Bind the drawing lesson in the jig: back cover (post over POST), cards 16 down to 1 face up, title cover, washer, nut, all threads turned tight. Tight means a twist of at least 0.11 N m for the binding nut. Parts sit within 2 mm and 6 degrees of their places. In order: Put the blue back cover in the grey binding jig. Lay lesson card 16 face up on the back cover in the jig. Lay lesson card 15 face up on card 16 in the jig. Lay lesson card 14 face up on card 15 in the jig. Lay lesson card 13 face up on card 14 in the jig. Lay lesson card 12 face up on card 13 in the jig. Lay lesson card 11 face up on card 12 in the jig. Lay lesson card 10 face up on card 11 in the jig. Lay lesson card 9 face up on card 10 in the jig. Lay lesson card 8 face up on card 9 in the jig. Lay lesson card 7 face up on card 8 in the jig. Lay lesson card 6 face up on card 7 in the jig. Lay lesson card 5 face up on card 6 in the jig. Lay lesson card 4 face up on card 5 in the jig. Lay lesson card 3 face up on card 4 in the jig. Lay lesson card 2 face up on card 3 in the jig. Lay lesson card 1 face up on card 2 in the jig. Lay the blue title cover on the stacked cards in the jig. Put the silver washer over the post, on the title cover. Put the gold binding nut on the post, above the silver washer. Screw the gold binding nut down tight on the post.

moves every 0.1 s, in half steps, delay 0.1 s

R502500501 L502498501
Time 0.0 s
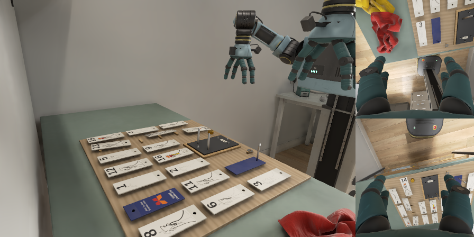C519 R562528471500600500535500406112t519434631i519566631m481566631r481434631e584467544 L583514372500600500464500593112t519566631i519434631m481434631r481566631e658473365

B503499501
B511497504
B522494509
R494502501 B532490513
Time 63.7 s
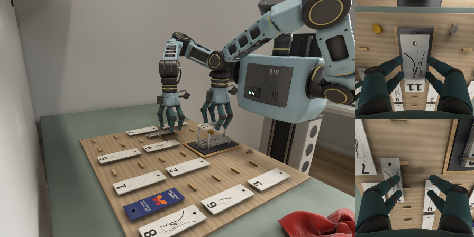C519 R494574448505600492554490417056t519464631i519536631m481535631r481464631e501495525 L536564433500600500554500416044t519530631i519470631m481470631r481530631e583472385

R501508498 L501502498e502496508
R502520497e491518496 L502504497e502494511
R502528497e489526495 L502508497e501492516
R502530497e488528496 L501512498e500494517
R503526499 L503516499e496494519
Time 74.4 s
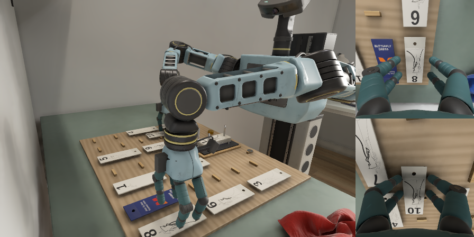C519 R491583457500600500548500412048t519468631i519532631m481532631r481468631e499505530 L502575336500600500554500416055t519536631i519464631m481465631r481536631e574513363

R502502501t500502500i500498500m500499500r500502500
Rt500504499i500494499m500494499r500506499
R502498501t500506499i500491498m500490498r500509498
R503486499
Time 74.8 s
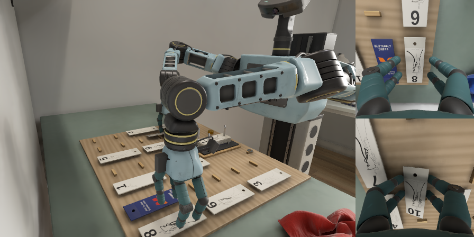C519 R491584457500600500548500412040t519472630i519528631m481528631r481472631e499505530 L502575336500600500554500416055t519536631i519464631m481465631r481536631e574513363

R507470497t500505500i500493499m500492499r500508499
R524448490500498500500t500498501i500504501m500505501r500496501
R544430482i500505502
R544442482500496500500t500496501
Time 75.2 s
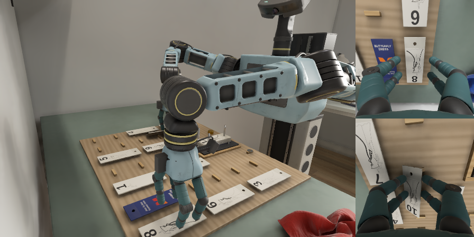C519 R493579457500600500548500412031t519476631i519523630m481522630r481477630e499504530 L502575336500600500554500416055t519536631i519464631m481465631r481536631e574513363

hold
Rt500499500
R506494499i500501500
hold
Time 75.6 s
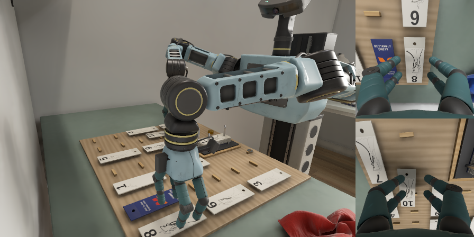C519 R497573455500600500549500413037t519473631i519526631m481527631r481473631e500501529 L502575336500600500554500416055t519536631i519464631m481465631r481536631e574513363

R502500501t500498500i500503500m500502500r500498500
R499502502t500491500i500509500m500509500r500491500
R495504504
R487510508500502500500
R480516515
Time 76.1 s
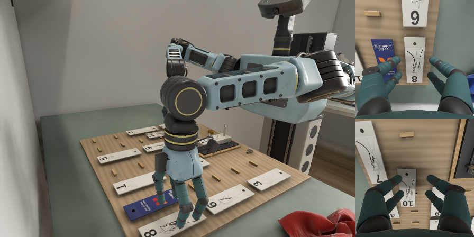C519 R497573455500600500549500413051t519466631i519533631m481533631r481467631e500501529 L502575336500600500554500416055t519536631i519464631m481465631r481536631e574513363

R476518517500504500500
R479518517
R484514513
R489508509
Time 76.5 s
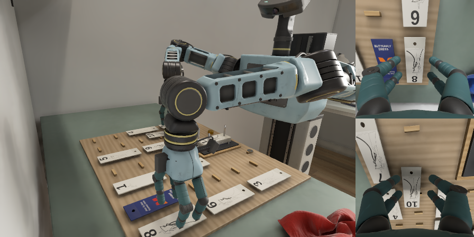C519 R494576457501600500548500412055t519464631i519535631m481536631r481464631e500503531 L502575336500600500554500416055t519536631i519464631m481465631r481536631e574513363

R494504505
hold
hold
hold
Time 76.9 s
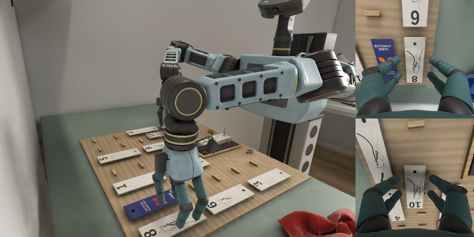C519 R492577458501600500548500412055t519464631i519535631m481536631r481464631e500504532 L502575336500600500554500416055t519536631i519464631m481465631r481536631e574513363

R503508499
R503516499
R503524499
R502528501
R502526501
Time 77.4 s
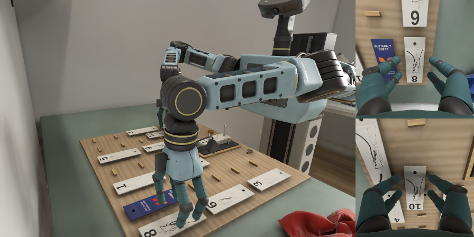C519 R492579458501600500547500412055t519464631i519535631m481536631r481464631e500504532 L502575336500600500554500416055t519536631i519464631m481465631r481536631e574513363

R502522501
hold
R502506501498502499500
hold
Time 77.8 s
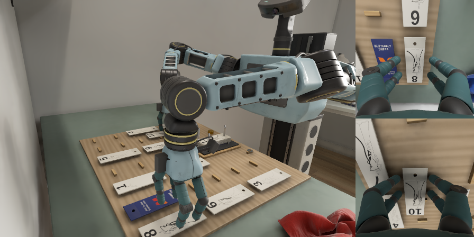C519 R492583458501600500548500412055t519464631i519535631m481536631r481464631e499506531 L502575336500600500554500416055t519536631i519464631m481465631r481536631e574513363

hold
R503500499500500500500
hold
hold
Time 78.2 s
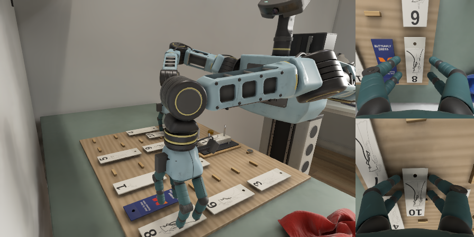C519 R492583458501600500547499412055t519464631i519535631m481536631r481464631e499506531 L502575336500600500554500416055t519536631i519464631m481465631r481536631e574513363

hold
R504500498
R506502495t500505500i500495500m500495500r500505500
R506502492
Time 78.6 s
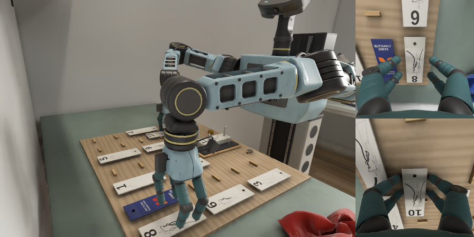C519 R492583458501600500547499412055t519464631i519535631m481536631r481464631e499506531 L502575336500600500554500416055t519536631i519464631m481465631r481536631e574513363

Rt500505500i500495500m500495500
Rt500505500i500495500m500495500r500505500
Rm500495500
Rt500502500i500496499m500497500r500503500
R503498499t500505499i500491498m500492499r500508499
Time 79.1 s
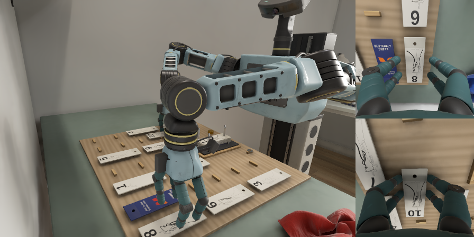C519 R492584457501600500547499412045t519469631i519531631m481530631r481469631e499506530 L502575336500600500554500416055t519536631i519464631m481465631r481536631e574513363

R503492499
R506482499
R509464497500498500500t500505499
R519448494
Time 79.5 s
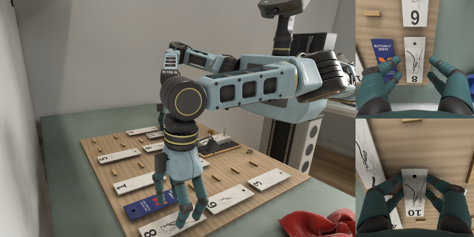C519 R493582457501600500547499412044t519470631i519530631m481530631r481470631e499506530 L502575336500600500554500416055t519536631i519464631m481465631r481536631e574513363

R540436484500496500500
R565432472e504462476
R589430462502494501500e503454463
R607432455502494501500e504448449
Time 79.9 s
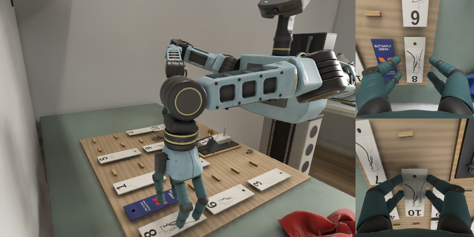C519 R499573454501600500549499413044t519470631i519530631m481530631r481470631e500502529 L502575336500600500554500416055t519536631i519464631m481465631r481536631e574513363

R616438451500494500500e506448439
R623448449500494500500
R630464446500494500500e514442413
R634478444501494498500e546400398
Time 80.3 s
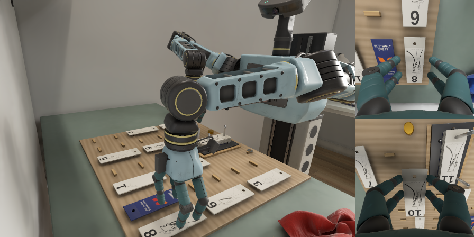C519 R516564446500600500551500414044t519470631i519530631m481530631r481470631e501494521 L502575336500600500554500416055t519536631i519464631m481465631r481536631e574513363

R627492447499494497500e576380394
R612498454e593380401
R586502467498498499500e583412426
R559502478e561444447
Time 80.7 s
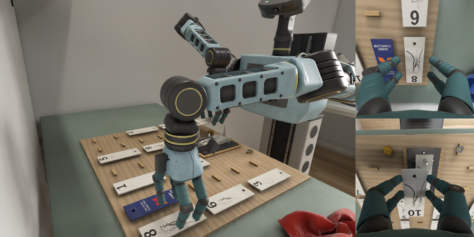C519 R535562438500600501554501416044t519470631i519530631m481530631r481470631e509478505 L502575335500600500554500416055t519536631i519464631m481465631r481536631e574513363

R532506488e536472469
R516508494
R508510498
R504508501
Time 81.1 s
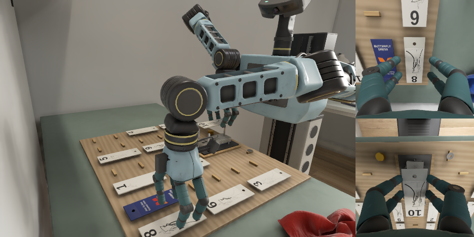C519 R541563436500600500554500416044t519470631i519530631m481530631r481470631e518470499 L502575336500600500554500416055t519536631i519464631m481465631r481536631e574513363

R502508501
R502506501
hold
hold
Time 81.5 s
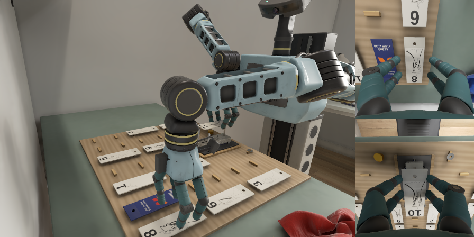C519 R541564436500600500554500416044t519470631i519530631m481530631r481470631e518470498 L502575336500600500554500416055t519536631i519464631m481465631r481536631e574513363

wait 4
R501500503
R499500504
hold
hold
hold
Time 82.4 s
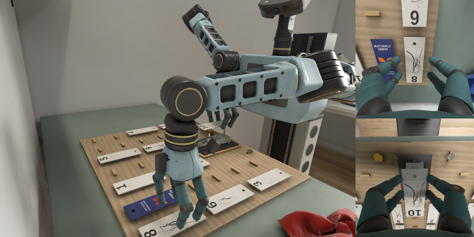C519 R541564436500600500554500416044t519470631i519530631m481530631r481470631e518471498 L502575336500600500554500416055t519536631i519464631m481465631r481536631e574513363

hold
R502502501
R502504501502498501500
R502508501
R502514501e506498487
R502518501e508496488
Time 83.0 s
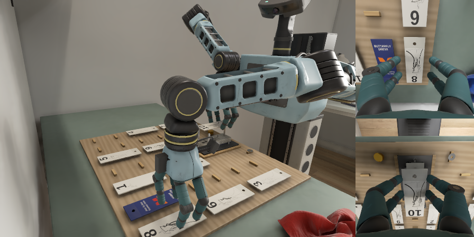C519 R541565436500600501555500416044t519470631i519530631m481530631r481470631e518471497 L502575336500600500554500416055t519536631i519464631m481465631r481536631e574513363

R502518501e509496487
R502514501
hold
hold
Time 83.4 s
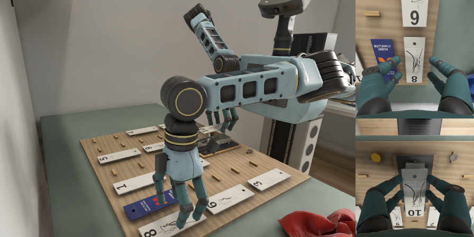C519 R541568436500600501555501416044t519470631i519530631m481530631r481470631e519470495 L502575336500600500554500416055t519536631i519464631m481465631r481536631e574513363

hold
hold
R503506502
R503516502e505498489
R503532502e511496476
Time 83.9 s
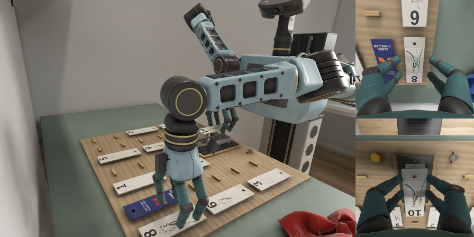C519 R541568436500600501555501416044t519470631i519530631m481530631r481470631e519470495 L502575336500600500554500416055t519536631i519464631m481465631r481536631e574513363

R503544502e518496466
R502544501e517498465
R502536501t500503500i500494500m500494499r500506499e513498470
R501524503t500501500i500498500m500498500r500502500
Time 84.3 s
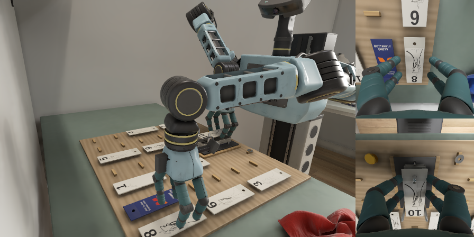C519 R541574436500600501555501416044t519470631i519530631m481530631r481470631e522469490 L502575336500600500554500416055t519536631i519464631m481465631r481536631e574513363

R501514503t500499500i500501500m500501500r500499500
Rt500497500i500503500m500503500r500497500
R502500501t500495500i500505500m500505500r500495500
R502490501
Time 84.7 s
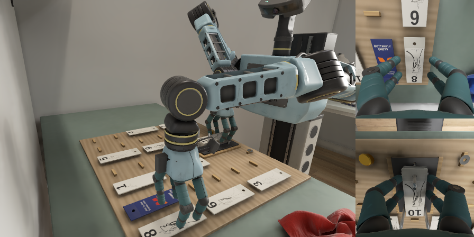C519 R541577436500600501555501416047t519468631i519532631m481531631r481468631e523469488 L502575336500600500554500416055t519536631i519464631m481465631r481536631e574513363

R502476501m500504500
R501450503m500502500
R496428502
R470422498
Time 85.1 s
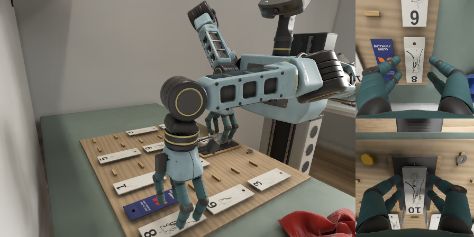C519 R541574436500600501555501416055t519464631i519535631m481536631r481464631e523469490 L502575335500600500554500416055t519536631i519464631m481465631r481536631e574513363

R438430491498500499500
R404452485
R382474481
R368490480
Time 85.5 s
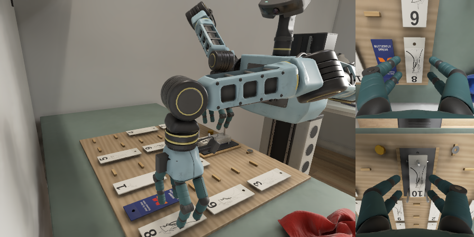C519 R534563435500600500555500416055t519464631i519535631m481536631r481464631e520468499 L502575336500600500554500416055t519536631i519464631m481465631r481536631e574513363

R364502479
R366518480501502503500
R370534481
R376550482e451562476
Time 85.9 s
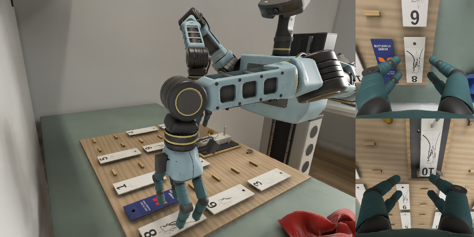C519 R513563431501600500555499416055t519464631i519535631m481536631r481464631e513474500 L502575336500600500554500416055t519536631i519464631m481465631r481536631e574513363

R385558484e442578482
R403554486e445582489
R425546489e454576493
R449532494e468558497
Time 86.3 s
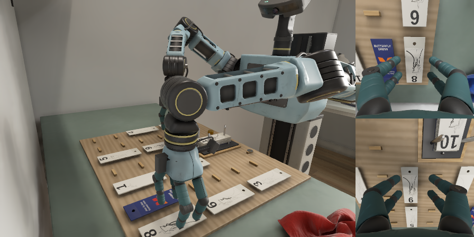C519 R495570428501600500554500416055t519464631i519535631m481536631r481464631e505484497 L502575335500600500554500416055t519536631i519464631m481465631r481536631e574513363

R469520496e478542497
hold
hold
R499502502
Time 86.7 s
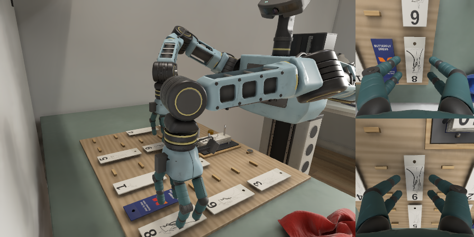C519 R488574427500600500554500416055t519464631i519535631m481536631r481464631e501492497 L502575336500600500554500416055t519536631i519464631m481465631r481536631e574513363

hold
R502500501
hold
R502500501
R502506501
R502516501
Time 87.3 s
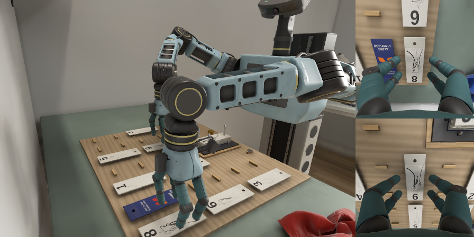C519 R488575427500600500554500416055t519464631i519535631m481536631r481464631e501492498 L502575336500600500554500416055t519536631i519464631m481465631r481536631e574513363

R500530500
R500542500
R500542500
R500536500t500505500i500495500m500495500r500505500
